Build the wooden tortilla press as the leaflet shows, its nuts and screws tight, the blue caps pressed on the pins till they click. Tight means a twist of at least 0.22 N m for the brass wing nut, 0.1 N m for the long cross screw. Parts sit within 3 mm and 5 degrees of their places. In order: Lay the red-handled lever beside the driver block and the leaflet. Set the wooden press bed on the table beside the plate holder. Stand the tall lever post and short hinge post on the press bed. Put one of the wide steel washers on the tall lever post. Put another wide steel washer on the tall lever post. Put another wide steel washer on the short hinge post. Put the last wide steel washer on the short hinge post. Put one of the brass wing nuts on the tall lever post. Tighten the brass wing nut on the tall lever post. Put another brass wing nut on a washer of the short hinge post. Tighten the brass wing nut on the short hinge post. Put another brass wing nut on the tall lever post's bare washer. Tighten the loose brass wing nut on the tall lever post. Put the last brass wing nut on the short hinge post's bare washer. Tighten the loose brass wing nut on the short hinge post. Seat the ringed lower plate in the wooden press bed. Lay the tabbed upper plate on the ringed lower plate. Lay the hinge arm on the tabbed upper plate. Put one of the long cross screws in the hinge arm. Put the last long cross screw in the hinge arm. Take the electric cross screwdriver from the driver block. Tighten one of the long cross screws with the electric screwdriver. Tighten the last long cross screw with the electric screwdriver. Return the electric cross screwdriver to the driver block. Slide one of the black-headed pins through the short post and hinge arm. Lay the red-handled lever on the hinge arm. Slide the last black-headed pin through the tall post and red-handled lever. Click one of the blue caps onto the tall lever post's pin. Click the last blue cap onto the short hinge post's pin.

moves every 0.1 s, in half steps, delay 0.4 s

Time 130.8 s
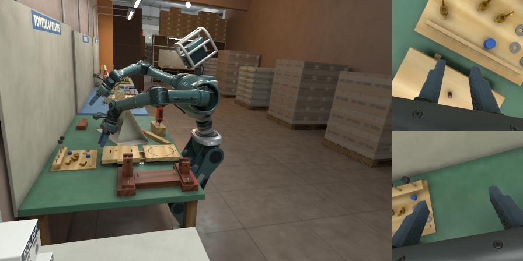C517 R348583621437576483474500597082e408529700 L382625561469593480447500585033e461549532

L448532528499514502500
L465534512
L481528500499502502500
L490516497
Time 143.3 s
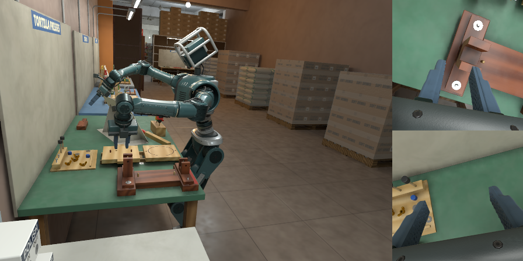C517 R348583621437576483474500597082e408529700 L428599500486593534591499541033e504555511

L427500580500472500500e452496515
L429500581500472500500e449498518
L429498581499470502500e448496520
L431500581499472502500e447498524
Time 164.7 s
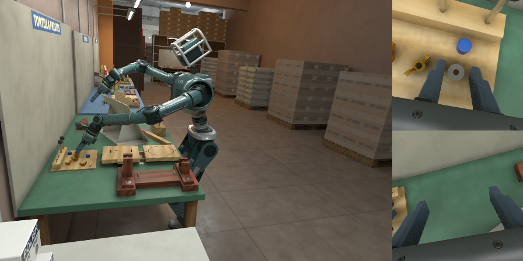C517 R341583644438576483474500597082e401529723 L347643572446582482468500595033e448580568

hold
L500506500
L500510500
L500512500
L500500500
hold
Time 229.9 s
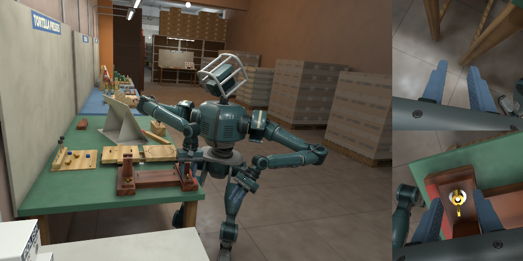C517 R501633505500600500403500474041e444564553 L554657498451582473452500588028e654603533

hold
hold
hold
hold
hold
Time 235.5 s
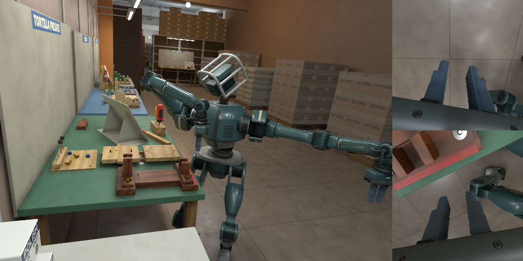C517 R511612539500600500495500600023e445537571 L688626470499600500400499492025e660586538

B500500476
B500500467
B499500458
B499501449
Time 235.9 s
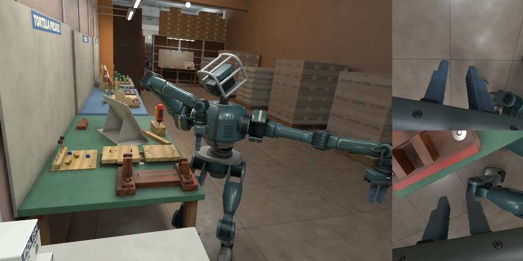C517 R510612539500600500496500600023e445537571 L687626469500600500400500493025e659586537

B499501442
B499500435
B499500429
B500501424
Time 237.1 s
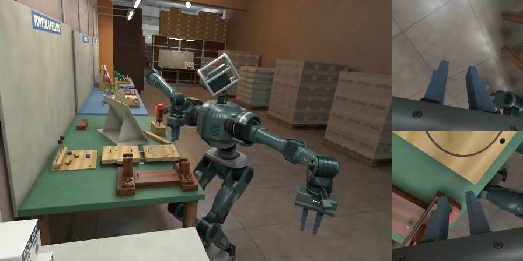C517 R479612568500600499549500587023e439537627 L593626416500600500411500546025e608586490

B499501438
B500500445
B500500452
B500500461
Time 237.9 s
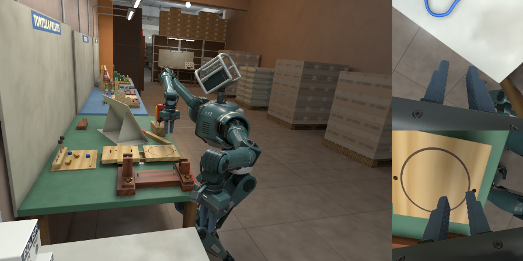C517 R468612597500600499578500562023e455537668 L516626412500600500435500576025e556586475

B501499490
B501497481
B502495470
B503494461
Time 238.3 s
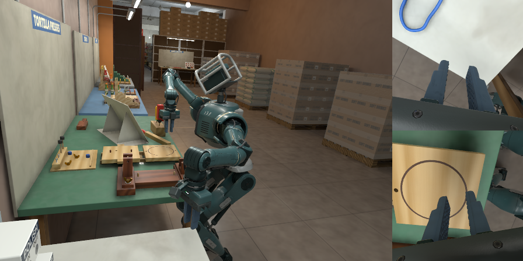C517 R468612601500600500581500558023e459537673 L506626414500600500439500579025e547586475

B504493452
B504491445
B504490438
B505489431
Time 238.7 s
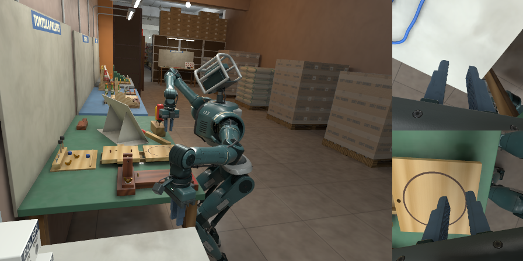C517 R466612607500600500585500553023e462537679 L492626418500600500445500583025e540586476

B505489426
B505488423
B505487421
B506487419
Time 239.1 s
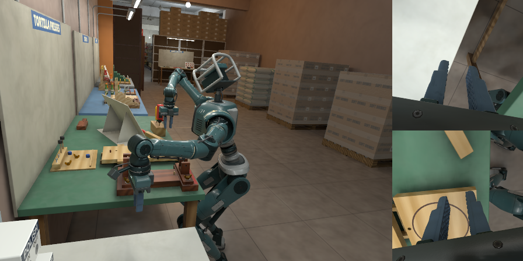C517 R464612624500600500593500537023e471537694 L457626434500600500460500592025e515586482

B506487418
B506488418
B505488421
B505488426
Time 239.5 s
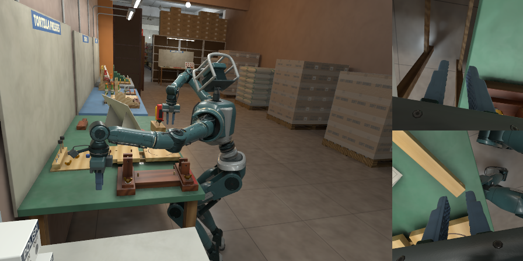C517 R466612647500600500599500515023e489537714 L415626464500600500482500598025e483586496

B505489430
B504490436
B504491442
B504492450
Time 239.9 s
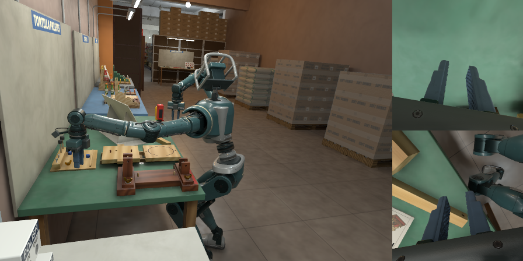C517 R473612670500600500600500491023e511537729 L380626504500600500506500600025e454586520

B503494458
B502495467
B502496477
B501498487
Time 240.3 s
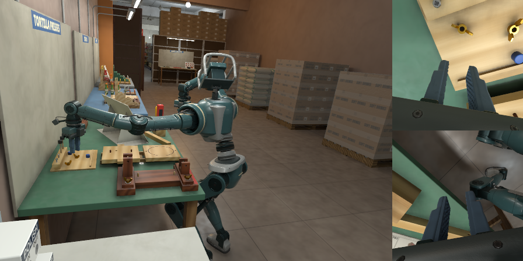C517 R483612686500600500596500472023e532537737 L360626540500600500524500597025e435586543

hold
hold
hold
hold
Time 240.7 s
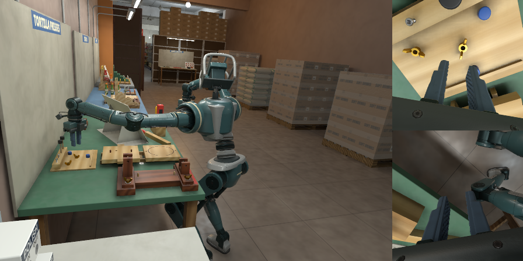C517 R488612693500600500593500464023e544537740 L353626559500600500533500594025e427586557

hold
E510500
E531500
E560500
E591500
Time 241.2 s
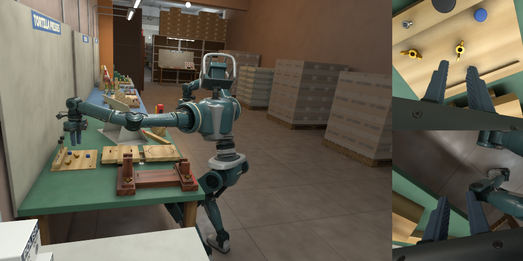C517 R488612693500600500593500464023e544537740 L353626559500600500533500594025e426586558

E619500
E641500
E656500
E663500
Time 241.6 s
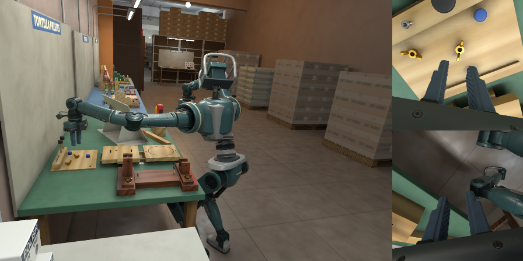C517 R488612693500600500593500464023e545537740 L353626559500600500533500594025e426586558

E662500
E652500
E633500
E607500
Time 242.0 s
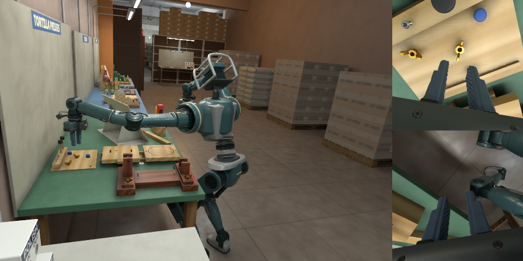C517 R488612693500600500593500464023e545537740 L353626559500600500533500594025e426586558

E577500
E545500
hold
hold
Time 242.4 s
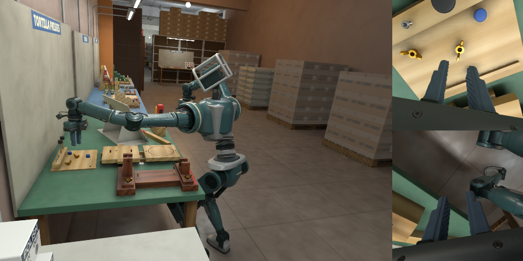C517 R488612693500600500593500464023e545537740 L353626559500600500533500594025e426586558

hold
hold
hold
hold
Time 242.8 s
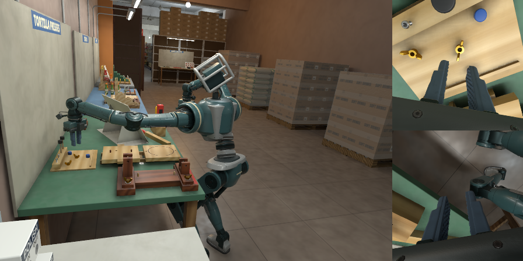C517 R488612693500600500593500464023e545537740 L353626559500600500533500594025e426586558

L496510504
L493522509
L491526513500502500500
L491524511
L495514506
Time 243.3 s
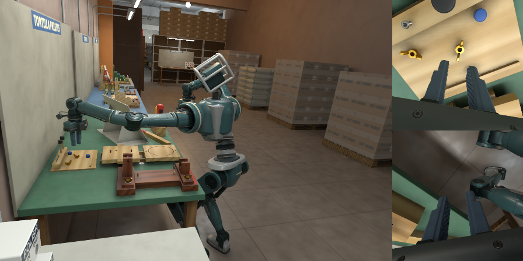C517 R488612693500600500593500464023e545537740 L353626559500600500533500594025e426586558

hold
hold
L500510498
L502520498
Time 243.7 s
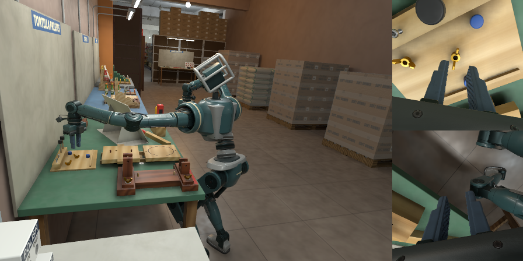C517 R488612693500600500593500464023e545537740 L351631561500600500534500594025e425588559

L504534496500498500500
L505542494
L505544494
L502540498
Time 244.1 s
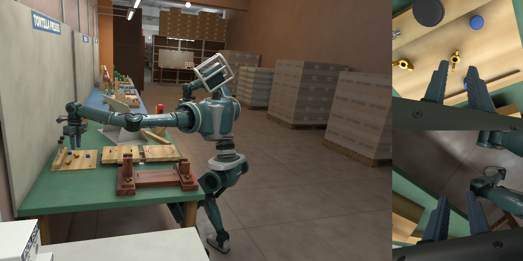C517 R488612693500600500593500464023e545537740 L351633561500600500534500594025e425588559

L500528500
L500518500
L500508500
hold
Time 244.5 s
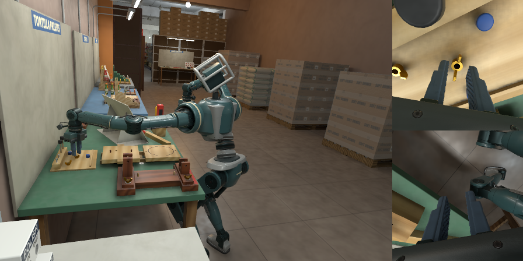C517 R488612693500600500593500464023e545537740 L352641560500600500533500594025e427591557

hold
L500500500502498500486
hold
L500500500500500500500
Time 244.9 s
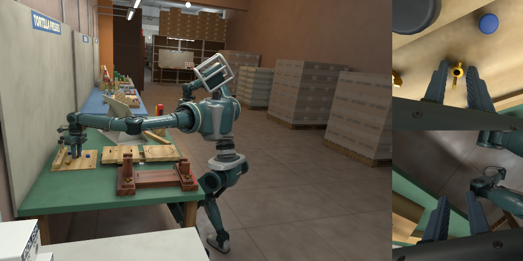C517 R488612693500600500593500464023e545537740 L352645560500600500533500594025e427592557

L500500500
L500498500
L500492500500500500495
L500484500
L500468500
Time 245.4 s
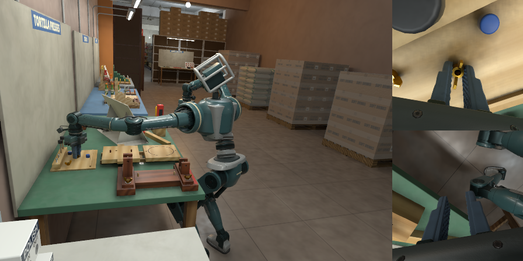C517 R488612693500600500593500464023e545537740 L352645560500600500533500595015e427592557

L500454500
L500454500
L500464500
L500482500
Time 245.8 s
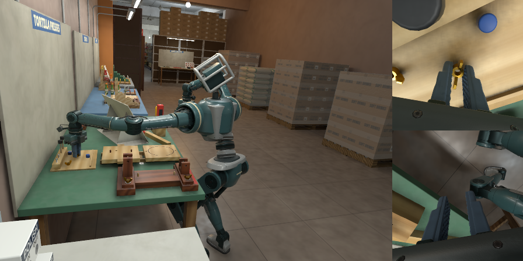C517 R488612693500600500593500464023e545537740 L352642560500600500533500594015e427592557

L500494500
hold
L500500500
L500498500
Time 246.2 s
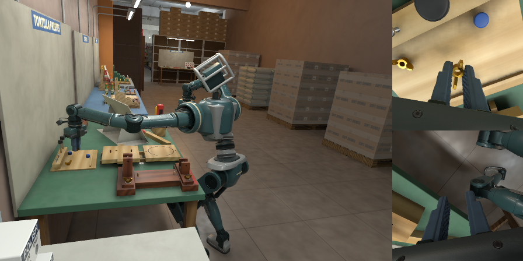C517 R488612693500600500593500464023e545537740 L352634560500600500533500595015e427589557

L502484504
L505468509500502500500
L509442515500504500500
L512422517500504500500
L514406522500504500500
L516402524498504500500
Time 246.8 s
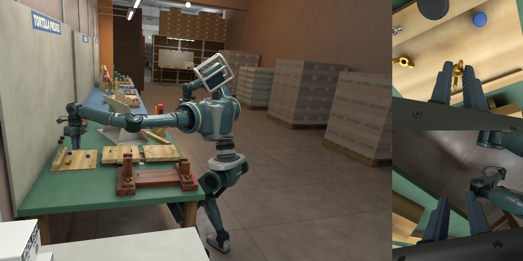C517 R488612693500600500593500464023e545537740 L352631561500600500533500594015e427589557

L514414522498504498500
L512426519500504498500e496454516
L510432519500504498500e505440511
L510428517500504500500e511432509
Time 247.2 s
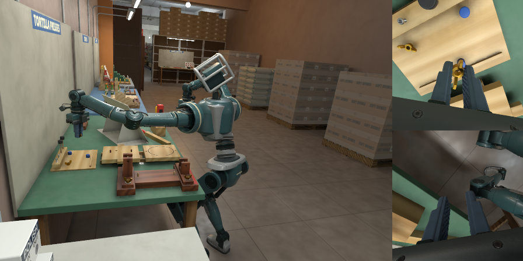C517 R488612693500600500593500464023e544537740 L355614565499600501536500593015e426585558

L512424517500504500500e510428515
L512418519500504500500e513426526
L514410524500506500500e512416539
L521410530500508500500e518420540
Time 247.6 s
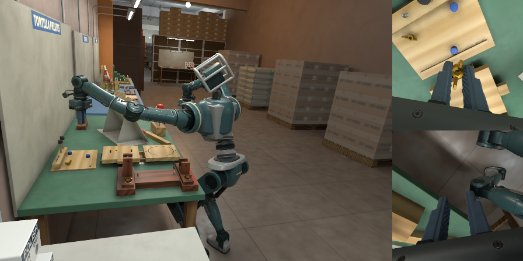C517 R488612693500600500593500464023e544537740 L357598569500600500539500592015e425575562

L530426541498508500500e526436523
L541452554498512500500e529458491
L553476570500516500500e530478467
L562492579500520498500e526494462
